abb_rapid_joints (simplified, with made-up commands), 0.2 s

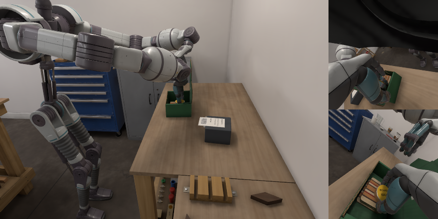R joints 95 30 -107 83 117 -41 -55, 713 1 57, 5 0 -100, 1 100 0, 54, tips 21 19 153, 30 95 155, 6 93 155. L joints 74 34 -54 72 109 -98 -100, 717 159 178, 7 -24 -97, 67 73 -13, 54, tips 21 -21 153, 30 -95 154, 6 -95 154. Torso joints 552. Base. Camera 732 -1095 559, -9 89 -45, 100 7 -6
T_ROB_R: MoveAbsJ [95.5,30.4,-107.4,82.6,117.4,-40.7,-54.9], v10, fine, tool0;
T_ROB_R: g_MoveTo 54.1;
T_ROB_R: Set_thumb [21.2,19.5,153.4];
T_ROB_R: Set_index [30.2,94.6,154.7];
T_ROB_R: Set_middle [5.9,93.2,155.0];
T_ROB_L: MoveAbsJ [73.5,34.4,-53.6,72.0,109.0,-98.2,-99.9], v10, fine, tool0;
T_ROB_L: g_MoveTo 54.0;
T_ROB_L: Set_thumb [21.4,-20.9,153.1];
T_ROB_L: Set_index [29.7,-95.3,154.4];
T_ROB_L: Set_middle [5.6,-95.2,154.4];
Set_torso [551.9];
Set_base [0.0,0.0,0.0];

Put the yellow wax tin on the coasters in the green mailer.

T_ROB_R: g_MoveTo 60.3;
T_ROB_R: Set_thumb [21.2,15.0,153.4];
T_ROB_R: Set_index [30.2,99.1,154.7];
T_ROB_R: Set_middle [5.9,98.8,155.0];
T_ROB_L: g_MoveTo 54.5;
T_ROB_L: Set_thumb [21.0,-20.2,153.6];
T_ROB_L: Set_index [29.7,-95.2,154.7];
T_ROB_L: Set_middle [5.6,-95.1,154.9];
Set_base [0.1,-0.1,0.0];
